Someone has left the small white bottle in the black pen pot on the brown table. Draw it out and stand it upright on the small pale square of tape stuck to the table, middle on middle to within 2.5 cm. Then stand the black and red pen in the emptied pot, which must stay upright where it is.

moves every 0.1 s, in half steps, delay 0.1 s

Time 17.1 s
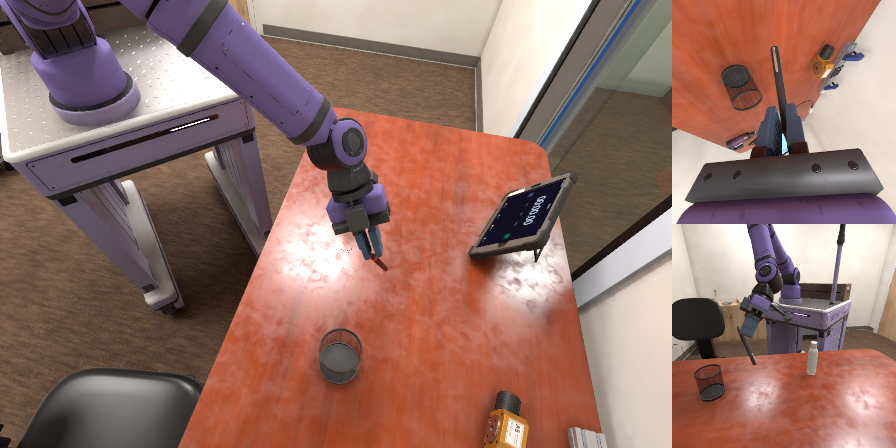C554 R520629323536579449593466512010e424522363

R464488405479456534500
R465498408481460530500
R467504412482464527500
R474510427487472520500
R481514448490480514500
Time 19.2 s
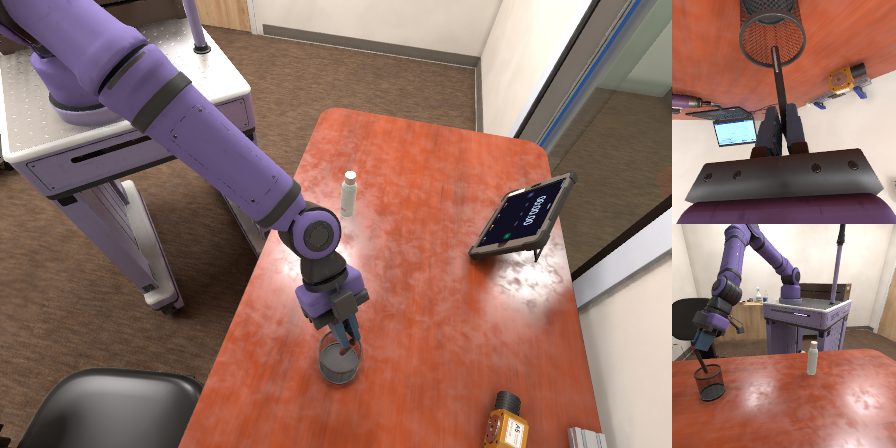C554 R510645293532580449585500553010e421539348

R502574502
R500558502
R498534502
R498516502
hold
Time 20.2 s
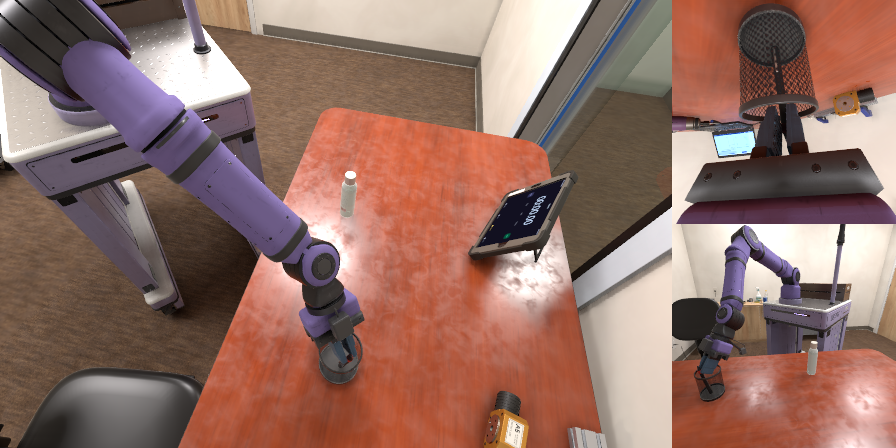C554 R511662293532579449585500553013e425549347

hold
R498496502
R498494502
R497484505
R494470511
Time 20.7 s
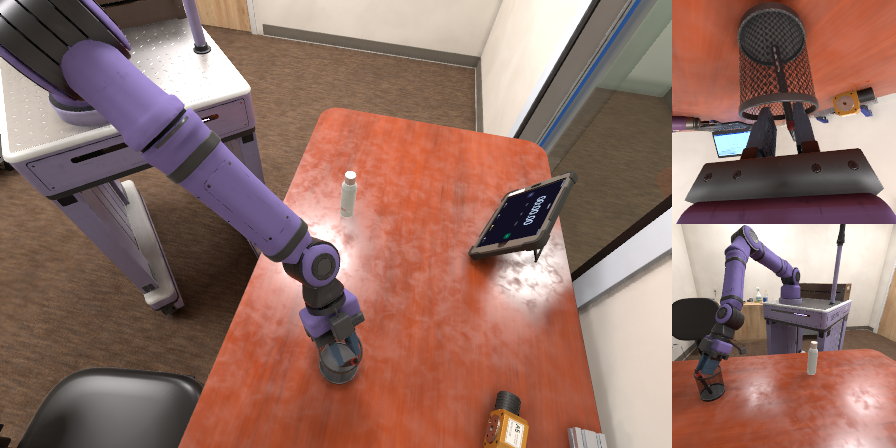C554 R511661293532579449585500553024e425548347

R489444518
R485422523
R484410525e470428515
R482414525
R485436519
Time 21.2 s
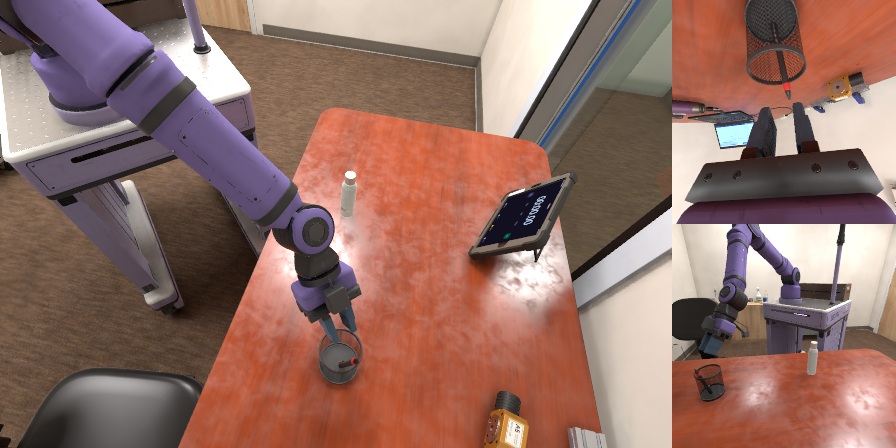C554 R508643298532579448585500553024e420534350

R492460513
R497482505
R498494502
hold
hold
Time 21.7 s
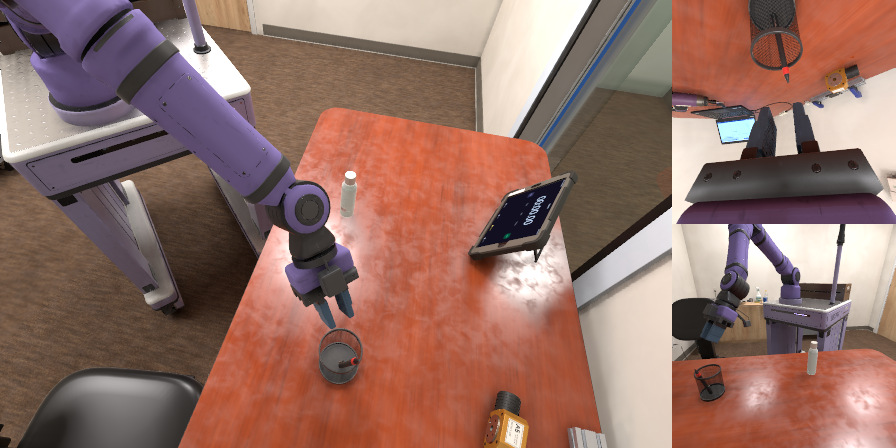C554 R506636300532579449585500553024e417526353

hold
hold
hold
hold
hold
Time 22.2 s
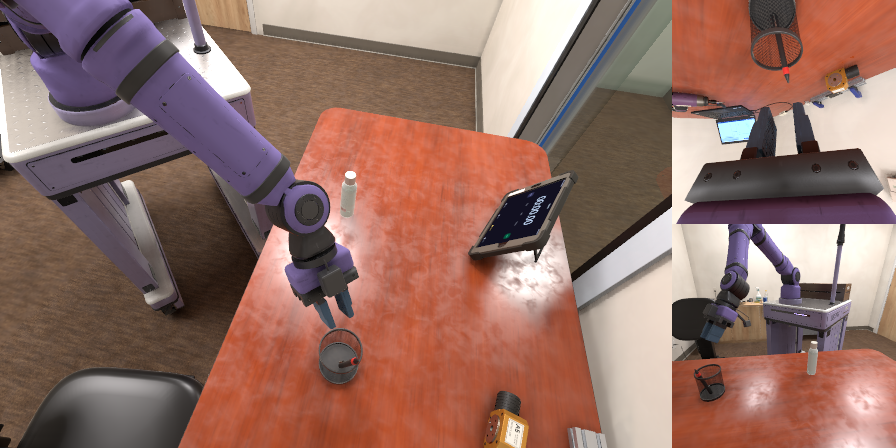C554 R506636300532579449585500553024e417526353

done
